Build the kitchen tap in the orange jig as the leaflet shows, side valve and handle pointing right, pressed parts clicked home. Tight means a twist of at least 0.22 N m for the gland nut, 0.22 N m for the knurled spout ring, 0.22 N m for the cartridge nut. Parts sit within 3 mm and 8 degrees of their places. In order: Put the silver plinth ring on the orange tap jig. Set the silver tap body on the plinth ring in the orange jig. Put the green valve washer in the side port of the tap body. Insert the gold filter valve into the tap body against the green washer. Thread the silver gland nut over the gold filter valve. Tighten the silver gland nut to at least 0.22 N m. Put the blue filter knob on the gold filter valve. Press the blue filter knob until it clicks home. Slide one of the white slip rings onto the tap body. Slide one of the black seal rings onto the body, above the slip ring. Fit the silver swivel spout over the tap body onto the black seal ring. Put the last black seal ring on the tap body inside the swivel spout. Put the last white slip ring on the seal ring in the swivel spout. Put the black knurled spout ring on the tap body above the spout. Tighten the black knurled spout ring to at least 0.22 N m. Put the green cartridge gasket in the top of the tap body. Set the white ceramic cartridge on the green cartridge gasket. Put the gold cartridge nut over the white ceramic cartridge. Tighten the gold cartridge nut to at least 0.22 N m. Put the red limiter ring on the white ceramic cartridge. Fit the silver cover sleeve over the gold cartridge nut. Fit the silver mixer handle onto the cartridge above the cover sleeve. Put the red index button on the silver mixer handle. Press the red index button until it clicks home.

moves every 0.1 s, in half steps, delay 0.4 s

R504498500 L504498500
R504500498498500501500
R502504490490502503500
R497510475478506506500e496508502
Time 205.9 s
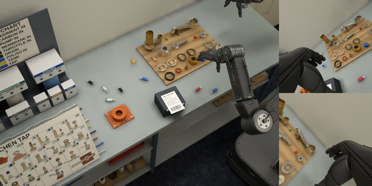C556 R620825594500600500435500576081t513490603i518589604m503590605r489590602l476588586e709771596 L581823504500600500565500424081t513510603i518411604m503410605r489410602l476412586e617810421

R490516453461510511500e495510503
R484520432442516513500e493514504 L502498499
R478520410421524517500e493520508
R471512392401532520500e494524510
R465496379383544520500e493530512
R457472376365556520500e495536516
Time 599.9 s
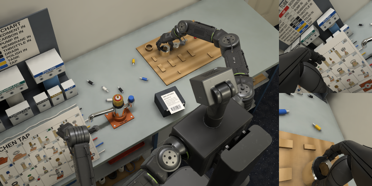C556 R535883579499600500401499512049t513506605i520568605m505567605r492534551l482534546e606817526 L434823410500600500565500424081t513510603i518411604m503410605r489410602l476412586e470810326

R433406382500470500500t500519498m500491498r500501499l500501499
R426410369498468499500
R422416363498466499500
R420420358498464499500e465454498
R419424357498462499500r499501499l500501499e453454496
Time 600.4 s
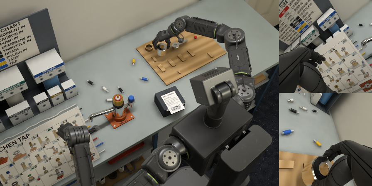C556 R527867565499600501400499500049t513506605i520568605m505567605r492534549l482534544e610807526 L434823410500600500565500424081t513510603i518411604m503410605r489410602l476412586e470810327

R418428354500462500500e442456495
R416432353500460500500e432462492
R416434353499460502500e422466489
R416438353497462501500e413470485
R417440351497462501500e407472479
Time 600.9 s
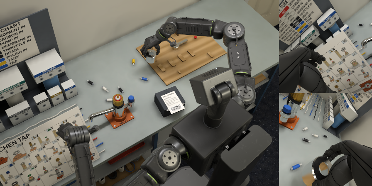C556 R511852539500600501403500476049t513506605i520568605m505567605r491535547l482535543e604797525 L434823410500600500565500424081t513510603i518411604m503410605r489410602l476412586e470810327

R417446351498464499500e402472472
R415448350500464500500e395472464
R417454351500466500500e390478457
R418462354499470502500e392482451
R428478368499474502500e401492451
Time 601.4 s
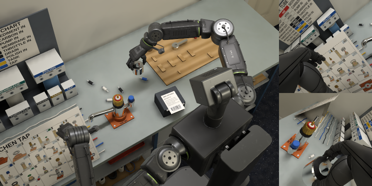C556 R494840510500600500412500452049t513506605i520568605m505567605r491535547l482535542e587791522 L434823410500600500565500424081t513510603i518411604m503410605r489410602l476412586e470810327

R439494387499480502500e416500454
R457516422499486502500e439510466
R476534451499490502500
R490544477
R498544490
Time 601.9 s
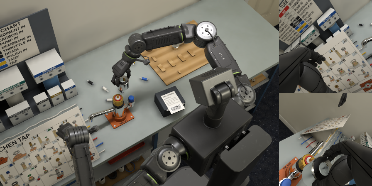C556 R478833483501600501424501435049t513506605i520568605m505567605r491535547l482535542e567787513 L434823410500600500565500424081t513510603i518411604m503410605r489410602l476412586e470809326

R502530496
hold
hold
hold
hold
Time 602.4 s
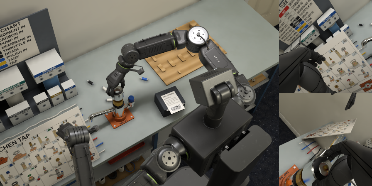C556 R475841477500600500427500432049t513506605i520568605m505567605r491535547l482535542e562791511 L434823410500600500565500424081t513510603i518411604m503410605r489410602l476412586e470810327

hold
hold
R504500502
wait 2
R504500500
R504504500
R504510500
R504514502
R504514502
